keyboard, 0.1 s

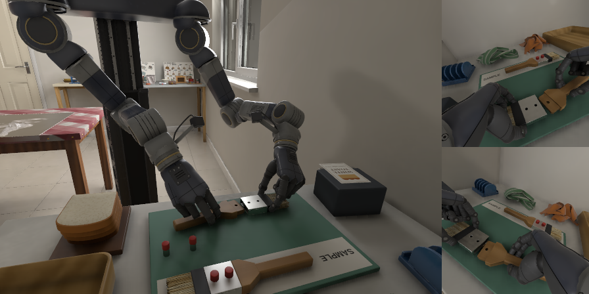R -22 328 460, 36 91 19, 46 0 -89, 17, tips 15 30 124, 24 62 125, 6 62 124, -10 43 56, -22 42 51. L 117 329 512, -42 90 -12, -28 0 96, 32, tips 15 -14 124, 15 -76 125, 6 -45 63, -10 -43 56, -22 -42 51. Base. Camera 355, 0 35 94, 100 -1 0

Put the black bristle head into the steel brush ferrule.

R> d3 x15 L> x15 thumb -1 1 0
